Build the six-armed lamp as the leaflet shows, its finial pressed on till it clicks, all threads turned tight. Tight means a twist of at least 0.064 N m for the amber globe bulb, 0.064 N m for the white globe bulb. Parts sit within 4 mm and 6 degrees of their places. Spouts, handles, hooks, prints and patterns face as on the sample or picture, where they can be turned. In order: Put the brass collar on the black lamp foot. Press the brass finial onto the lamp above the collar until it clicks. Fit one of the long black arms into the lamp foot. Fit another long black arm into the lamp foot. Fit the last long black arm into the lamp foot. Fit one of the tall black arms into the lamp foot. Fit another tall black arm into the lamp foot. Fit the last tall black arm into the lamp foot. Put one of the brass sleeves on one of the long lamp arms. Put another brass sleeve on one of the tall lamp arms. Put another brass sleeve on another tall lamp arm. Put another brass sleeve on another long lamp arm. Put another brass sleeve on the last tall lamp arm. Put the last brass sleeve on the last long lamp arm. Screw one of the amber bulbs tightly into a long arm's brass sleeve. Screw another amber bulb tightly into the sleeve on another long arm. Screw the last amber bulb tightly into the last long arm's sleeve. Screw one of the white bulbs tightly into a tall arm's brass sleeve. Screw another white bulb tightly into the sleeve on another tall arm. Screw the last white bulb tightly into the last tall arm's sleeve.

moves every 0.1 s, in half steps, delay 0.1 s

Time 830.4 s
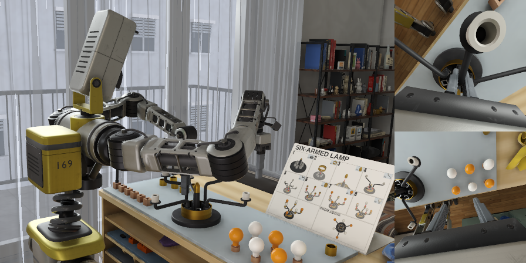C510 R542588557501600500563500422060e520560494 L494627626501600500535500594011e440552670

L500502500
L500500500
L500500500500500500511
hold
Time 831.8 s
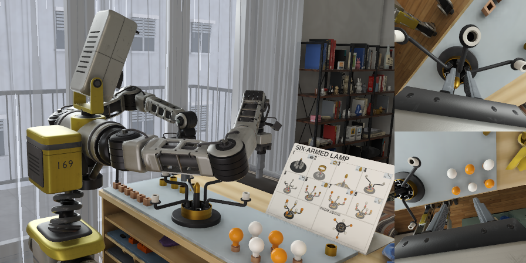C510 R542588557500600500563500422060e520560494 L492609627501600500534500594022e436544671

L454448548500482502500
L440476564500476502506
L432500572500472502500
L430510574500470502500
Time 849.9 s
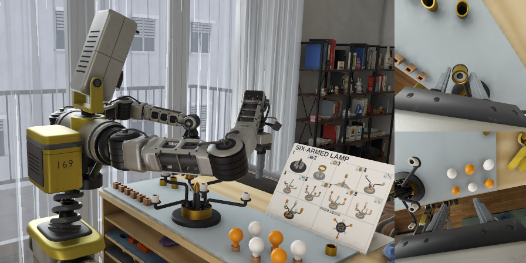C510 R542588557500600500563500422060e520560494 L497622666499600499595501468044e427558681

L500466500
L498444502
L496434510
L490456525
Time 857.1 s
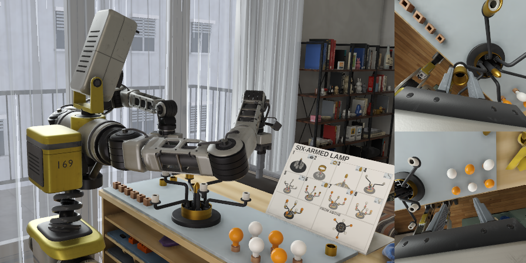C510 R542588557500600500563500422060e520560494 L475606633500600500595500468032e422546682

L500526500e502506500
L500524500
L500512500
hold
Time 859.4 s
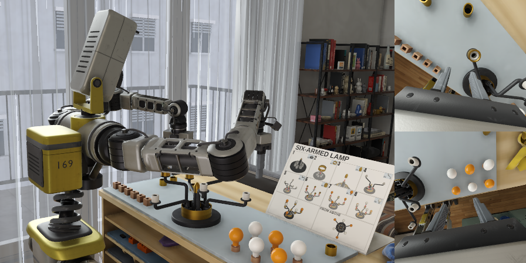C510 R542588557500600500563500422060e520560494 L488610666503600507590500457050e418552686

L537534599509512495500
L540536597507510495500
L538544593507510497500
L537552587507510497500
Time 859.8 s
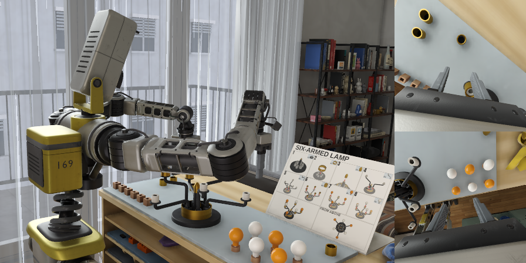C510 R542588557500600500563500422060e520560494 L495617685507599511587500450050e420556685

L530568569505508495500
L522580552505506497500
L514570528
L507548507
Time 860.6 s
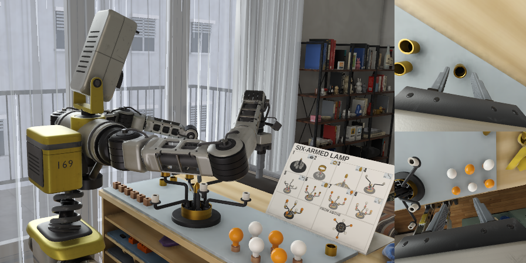C510 R542588557500600500563500422060e520560494 L502638702510598515583500445050e427569682

L500500498
L500510498
L500520500
L502530500
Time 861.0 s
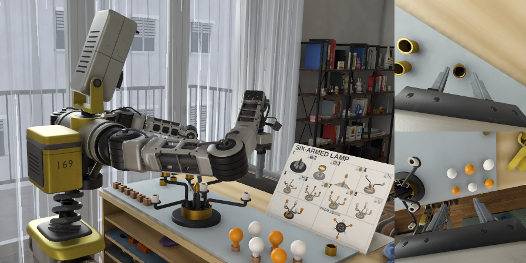C510 R542588557500600500563500422060e520560494 L502639702510598515583500445050e427569682

L502536500
L500532498
L500520500
L500510500
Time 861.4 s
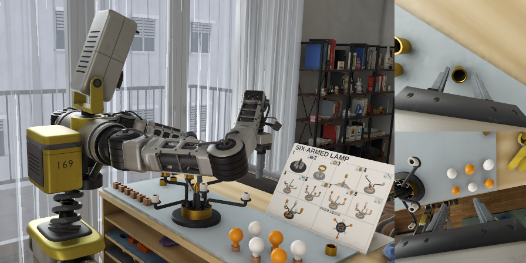C510 R542588557500600500563500422060e520560494 L502646702510598514583500445050e428573681

hold
L500500500
L500500500500500500460
L500500500500500500460
L500500500500500500460
hold
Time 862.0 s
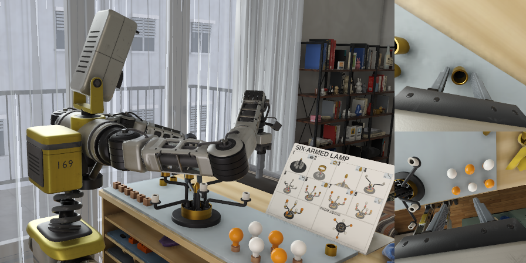C510 R542588557500600500563500422060e520560494 L502647702510598514583500445050e429574680

hold
L500498500500500500468
hold
hold
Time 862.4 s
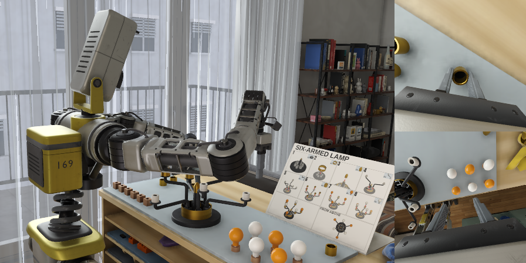C510 R542588557500600500563500422060e520560494 L502647702510598515583500445032e429574680

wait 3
L500484500
L503464496
L509440483500502500500
L514424464500504500500
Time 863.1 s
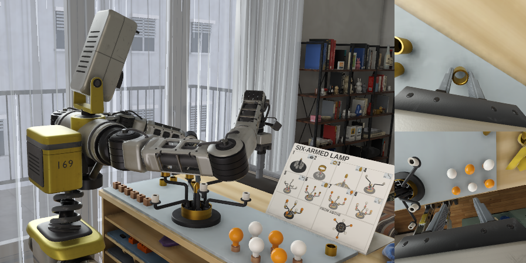C510 R542588557500600500563500422060e520560494 L502643702510598515583500445032e428572681

Re500502500 L523426443500506502500e513452492
L531436428500508502500
L537444421500510500500
L537446419498510500500
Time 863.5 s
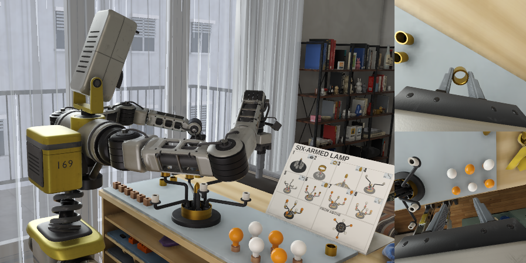C510 R542588557500600500563500422060e520561494 L508626688510598514580500440032e432561678

L537446417498510500500
L537446419500510500500
L537446419500510500500
L537446419500510500500
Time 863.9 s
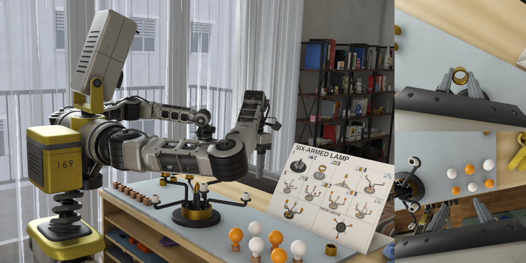C510 R542588557500600500563500422060e520561494 L516614670512598513575500434032e440555671

L537446419500510500500
L537448419500510500500
L534456422500510500500
L531466428500510500500
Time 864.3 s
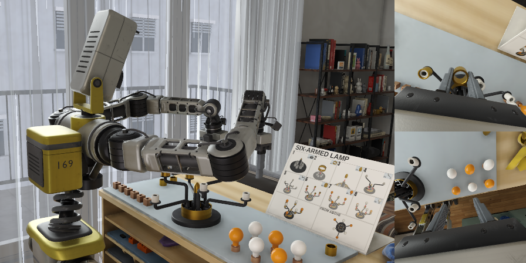C510 R542588557500600500563500422060e520561494 L524604654512598512571500429032e446551662

L524486449500506500500
L514506472500504500500
L506510489
L500504498
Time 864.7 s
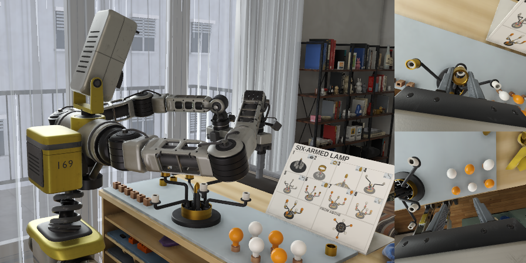C510 R542588557500600500563500422060e520561494 L529600642512599512567500425032e452550653

hold
hold
L500510500
L500520498498500500500
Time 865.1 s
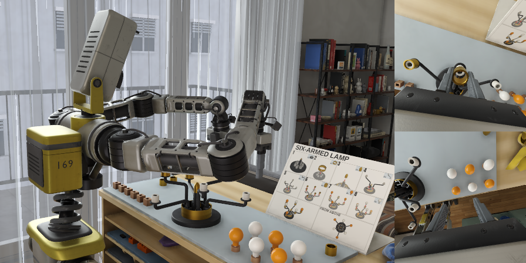C510 R542588557500600500563500422060e520561494 L529601642513599512567500426032e452550653

L500520498
L500518500
L500522500
L500524500
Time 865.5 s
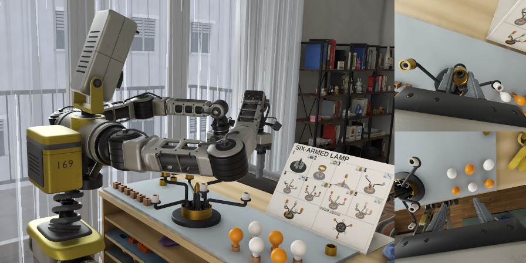C510 R542588557500600500563500422060e520561494 L529605642513599511567499426032e452553654

L500524500
L500524500
hold
L500504500
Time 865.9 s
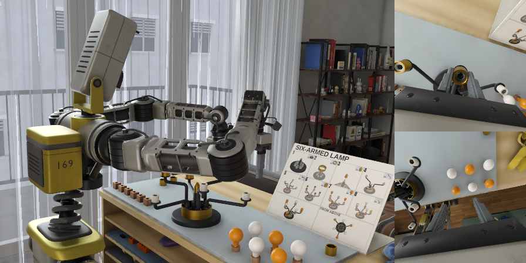C510 R542588557500600500563500422060e520561494 L529610642513599511567500425032e452555654

hold
hold
L500500500500500500512
hold
hold
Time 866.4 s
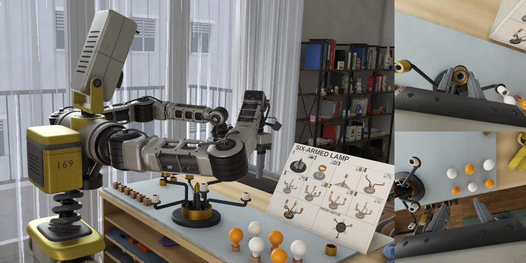C510 R542588557500600500563500422060e520561494 L529611642513599511567499426044e452555654

hold
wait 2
L500484500
L500464500
L497440504
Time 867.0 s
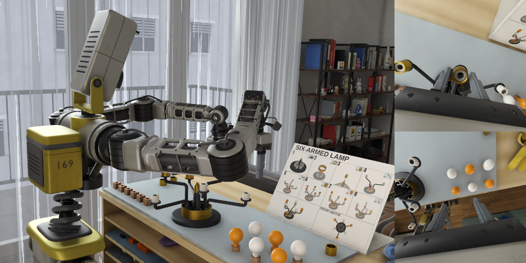C510 R542588557500600500563500422060e520561494 L529607642513599511567499426044e452553654

L490430511500498500500
L475454531500494502500
L460490548497490504500
L449520565497488504500
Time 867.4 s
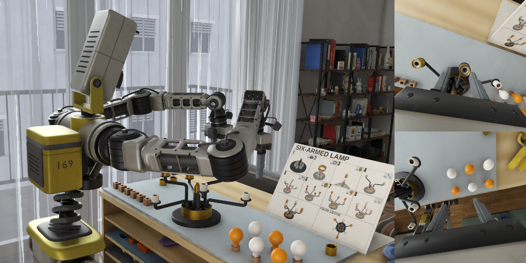C510 R542588557500600500563500422060e520561494 L524597648511599511570500428044e448548659

L442538572497486504506
L438544573495484503500
L440546574495484503500
L440546574495486503500e443512552
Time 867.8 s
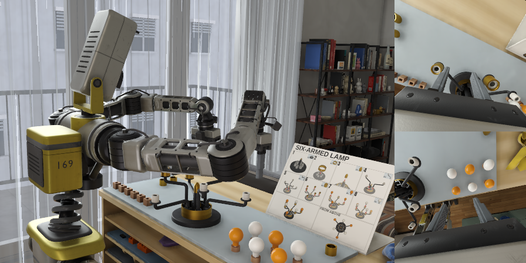C510 R542588557500600500563500422060e520561494 L511606664508599509578499437050e436552674

L438546573495486503500e442514548
L440542574497486504500
L440544574497486504500
L440544574495486503500
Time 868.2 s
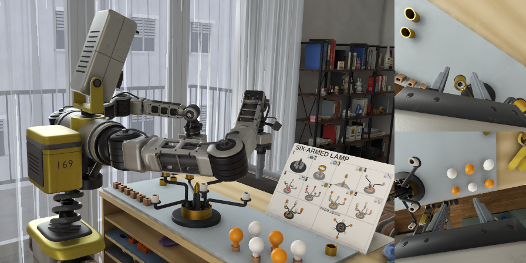C510 R542588557500600500563500422060e520560494 L499615679505600507583500444050e426555682

L440546576495484503500
L440544574495484503500
L440544574495486503500
L440544574496486501500
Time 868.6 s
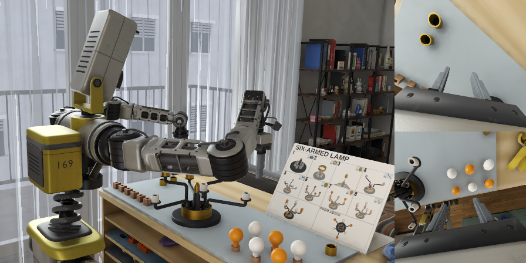C510 R542588557500600500563500422060e520560494 L486625695502600504589500455050e414560688

L440544574496486501500
L442544572498486502500
L445540566498486502500
L458530550498490502500
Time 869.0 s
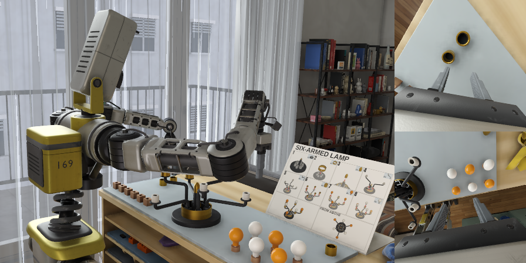C510 R542588557500600500563500422060e520560494 L472635711501600501593500465050e405565691

L473520532498492502500
L489508517
L497502506
hold
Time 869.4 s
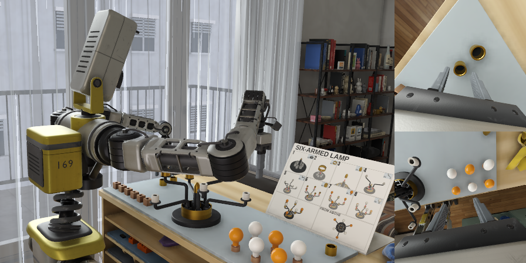C510 R542588557500600500563500422060e520560494 L467638718500600500595500469050e402568692

hold
L500510498
L500522498
L500534500500502500500
L500536500
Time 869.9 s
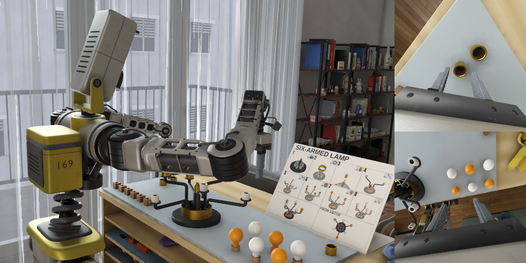C510 R542588557500600500563500422060e520560494 L467642717500600500595500469050e402570692

L500530498
L500520500e506502499
L500512500
hold
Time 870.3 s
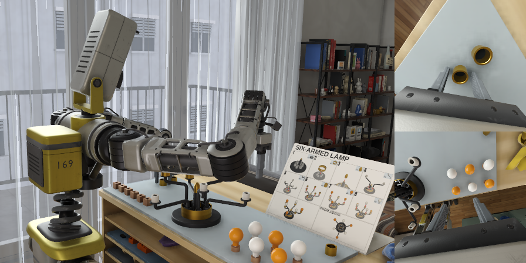C510 R542588557500600500563500422060e520561494 L467647717500600500595500468050e403571691

hold
L500498500500500500460
L500500500500500500460
L500500500500500500462
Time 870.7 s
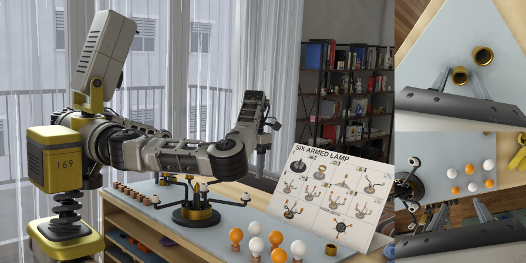C510 R542588557500600500563500422060e520561494 L467648717500600500595500468038e403571691

hold
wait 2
L500482500
L500460500
L500428500
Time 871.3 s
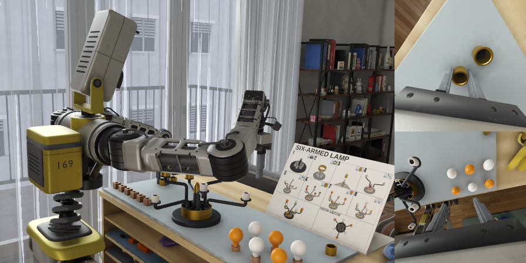C510 R542588557500600500563500422060e520561494 L467645717500600500595500468032e403569692

L498406498
L500394488
L500398472
L500414445
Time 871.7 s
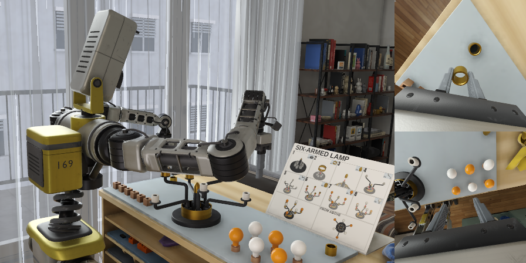C510 R542588557500600500563500422060e520561494 L467627716500600500595500468032e400563692

L502434419
L503456403
L502472395e490478498
L500480393e503476496
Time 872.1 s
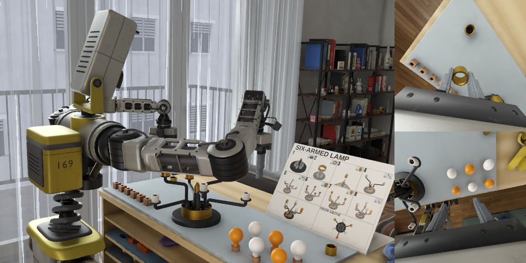C510 R542588557500600500563500422060e520561494 L468612700500600500595500468032e396556692

L502482393500500500500e511482496
L503484391
L503482391
L503480391
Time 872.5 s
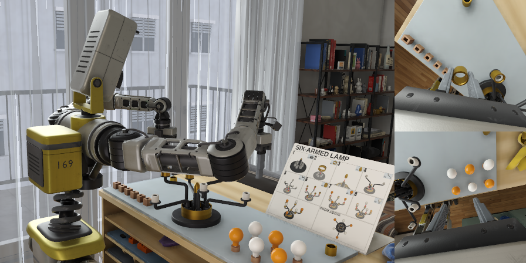C510 R542588557500600500563500422060e520560494 L468607673500600501595500468032e399551691

L503480391
L502482393
L502482393e552470478
L502482393
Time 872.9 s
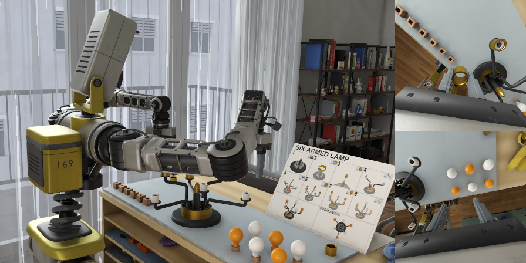C510 R542588557500600500563500422060e520560494 L468603652500600501595500468032e406548689

L501480391
L503480391
L502482393
L502482393500498500500
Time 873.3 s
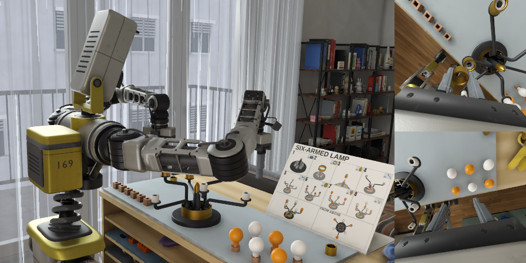C510 R542588557500600500563500422060e520560494 L469599628500600501595500468032e421541681

L502484393e565466435
L502498395
L503518403
L501550427
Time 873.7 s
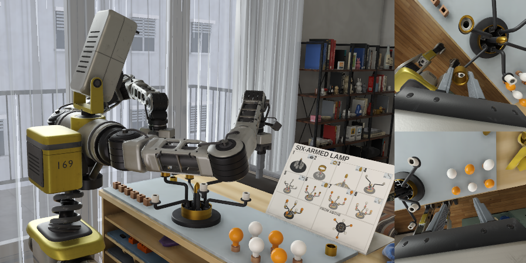C510 R542588557500600500563500422060e520561494 L469597604500600502595500469032e435535667

L501576454
L501570478
L501548494
L500524500
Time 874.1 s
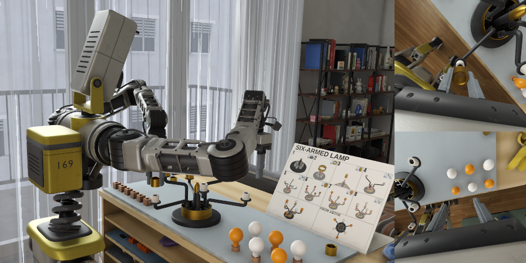C510 R542588557500600500563500422060e520561494 L469611592500600501595500469032e446541658

hold
hold
hold
L497508504
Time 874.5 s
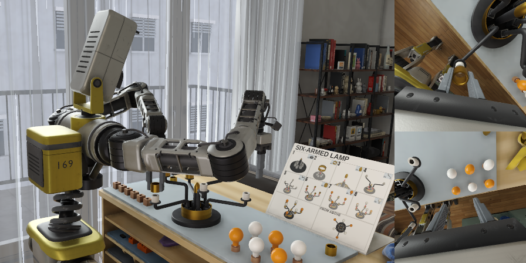C510 R542588557500600500563500422060e520561494 L469613592500600501595500469032e446541658

L497516504498502500500
L500518502
L500518502
L500520500
